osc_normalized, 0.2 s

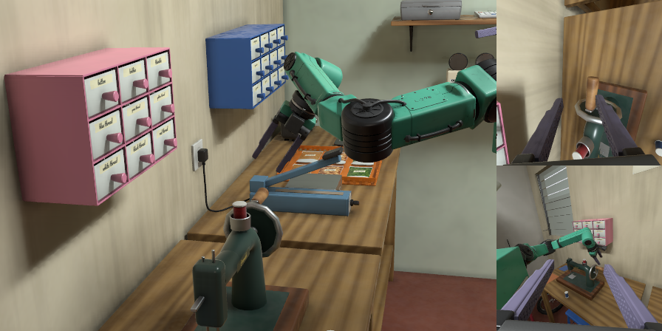R 323 -96 593, 7 100 -7, 97 -8 -21, 80. L 487 431 334, 39 39 -84, -47 -70 -54, 52. Camera -723 1152 752, 84 -46 -29, -49 -87 -4

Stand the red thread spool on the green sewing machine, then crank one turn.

[-0.001, 0.002, 0.000, 0.000, 0.000, 0.000, -1.00, -0.026, -0.010, -0.116, 0.000, 0.107, -0.126, -0.29]
